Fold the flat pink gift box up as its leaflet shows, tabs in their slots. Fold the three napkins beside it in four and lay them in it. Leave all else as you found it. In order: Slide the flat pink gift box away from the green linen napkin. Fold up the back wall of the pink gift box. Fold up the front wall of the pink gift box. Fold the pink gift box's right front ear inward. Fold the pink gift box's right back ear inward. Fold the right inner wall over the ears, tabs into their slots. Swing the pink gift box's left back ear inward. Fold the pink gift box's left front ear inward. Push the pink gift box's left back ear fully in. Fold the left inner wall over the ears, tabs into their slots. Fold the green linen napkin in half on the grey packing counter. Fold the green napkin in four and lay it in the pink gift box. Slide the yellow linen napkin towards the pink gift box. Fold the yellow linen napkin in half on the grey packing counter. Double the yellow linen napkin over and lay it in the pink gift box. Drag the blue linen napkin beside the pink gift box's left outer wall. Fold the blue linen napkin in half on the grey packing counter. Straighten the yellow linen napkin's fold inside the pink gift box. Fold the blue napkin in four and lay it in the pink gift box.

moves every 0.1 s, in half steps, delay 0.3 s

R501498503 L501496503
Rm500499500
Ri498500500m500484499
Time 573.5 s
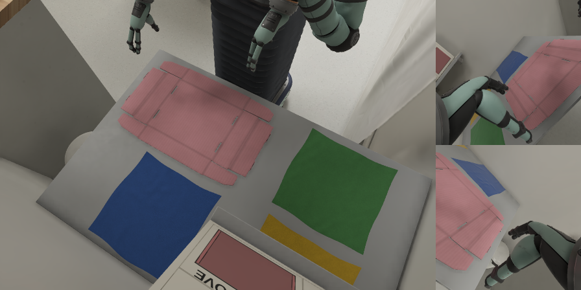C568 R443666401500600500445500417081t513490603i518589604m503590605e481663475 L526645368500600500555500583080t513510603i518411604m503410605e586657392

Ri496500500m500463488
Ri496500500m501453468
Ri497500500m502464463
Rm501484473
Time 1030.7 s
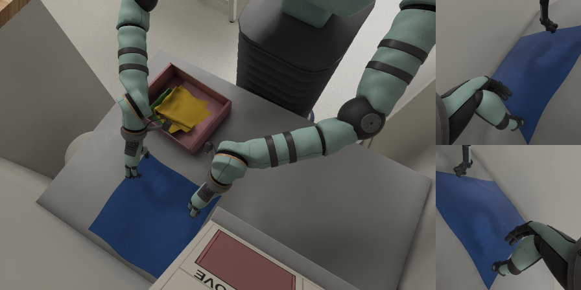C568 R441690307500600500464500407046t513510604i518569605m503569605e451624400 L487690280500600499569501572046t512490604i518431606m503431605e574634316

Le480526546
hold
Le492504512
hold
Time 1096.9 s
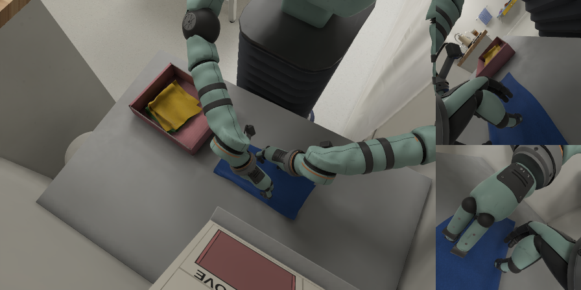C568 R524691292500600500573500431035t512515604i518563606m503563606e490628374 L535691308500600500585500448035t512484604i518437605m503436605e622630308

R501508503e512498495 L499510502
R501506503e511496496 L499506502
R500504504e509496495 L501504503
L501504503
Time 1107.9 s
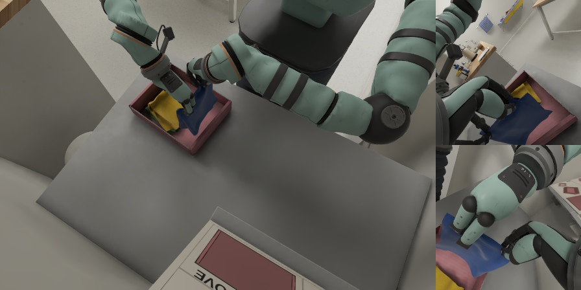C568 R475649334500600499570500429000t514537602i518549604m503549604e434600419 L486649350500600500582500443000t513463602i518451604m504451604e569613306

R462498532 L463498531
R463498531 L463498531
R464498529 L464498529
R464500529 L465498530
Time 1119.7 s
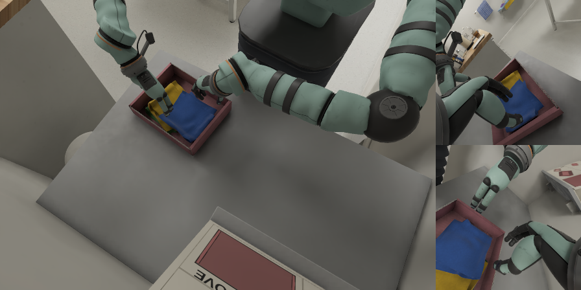C568 R457664345502600498561498421043t513512604i518567605m503568605e433605435 L494666348505600497588495453038t513486604i518435605m504435605e574606301

R463486535502510501500t500493500i500507500m500507500 L525484490503488504500t500507500i500494500m500494500
R464488536502510501500t500498500i500501500m500502500 L525486490503490504500t500502500i500498500m500498500
R468488538502510501500t500493500i500506500m500506500 L525486490501488503500t500507500i500494500m500493500
R471488537500512500500t500498500i500502500m500502500 L523486489499486502500t500502500i500498500m500498500
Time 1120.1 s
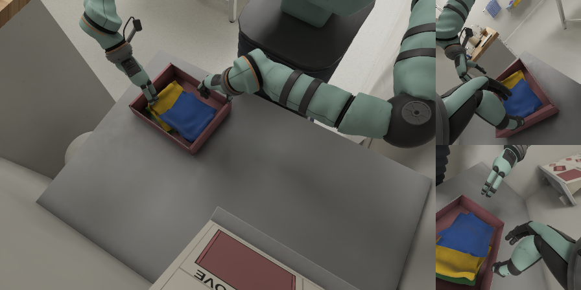C568 R447661353501600499555499417052t513507604i518572605m503572605e432600443 L499662346501600499592499461047t513491604i518431606m504431605e582605298

R473490536500512500500t500493500i500507500m500507500 L522488491500486500500t500507500i500493500m500493500
R473492536500510500500t500498500i500502500m501502500 L522490491500488500500t500502500i500497500m500498500
R476492535500510500500t500493500i500507500m501507500 L522490491500488500500t500507500i500493500m500493500
R479492534501510503500t500497500i499502500m500502500 L520492492500488500500t500503500i500497500m500497500
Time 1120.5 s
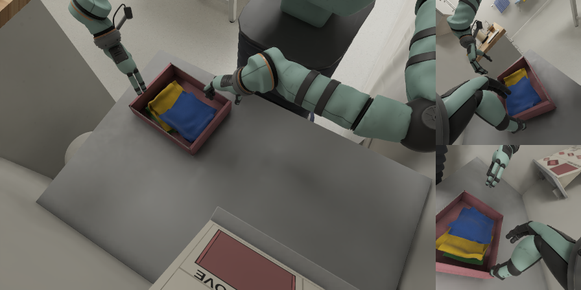C568 R440659361501600500548499412063t513502604i518577606m503577605e433596451 L503659343499600500595501470057t513496604i518426606m504425605e588604297

R481492533502508501500t500493499i499506499m500507500 L520492492500490500500t500508500i500493500m500492500
R482494531500508500500t500497500i500502500m500503500 L520492492500492500500t500503500i500498500m500497500
R484496528500506500500t500494499i500506499m500506500 L517494493501492498500t500507499i500494499m500493500
R489496523500506500500 L514496494500492500500t500505499i500496499m500494500
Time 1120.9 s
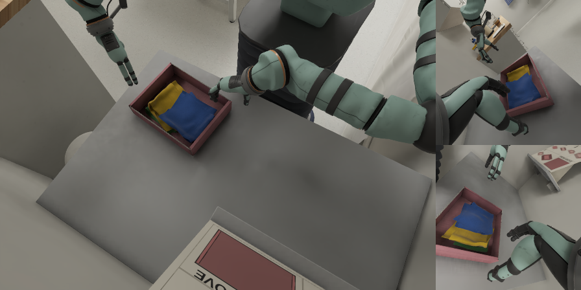C568 R434658369500600500541500409074t512496604i518583606m504583605e434592458 L507658341499600500598501479070t512502605i518419606m504419606e592604296

R493496514
L504496500500498500500
hold
R503496499
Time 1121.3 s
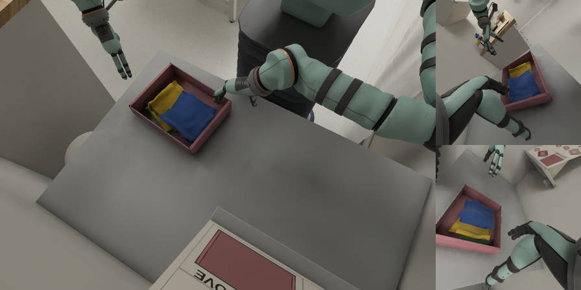C568 R430658374500600500537500407081t512490603i518588604m503589606e435590462 L510657340499600500599501485080t512509604i518413605m503412606e595604295

hold
hold
hold
hold
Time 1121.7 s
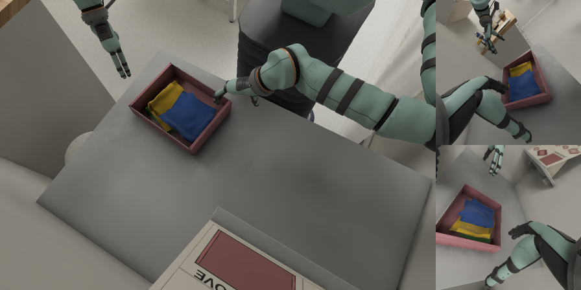C568 R430658374500600500537500407081t512490603i518589604m503589606e435590462 L510657340500600500599500485080t512510603i518411604m503410606e595604295

hold
hold
hold
hold
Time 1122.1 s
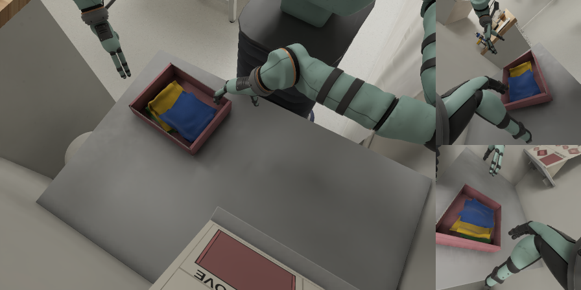C568 R430658374500600500537500407081t512490603i518589604m503589606e435590462 L510657340500600500599500485080t512510603i518411604m503410606e595604295

hold
hold
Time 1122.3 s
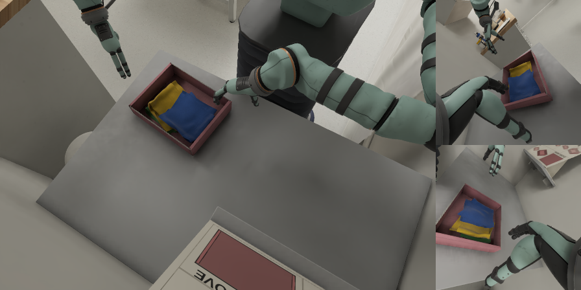C568 R430658374500600500537500407081t512490603i518589604m503589606e435590462 L510657340500600500599500485080t512510603i518411604m503410606e595604295

hold
hold
hold
hold
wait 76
done
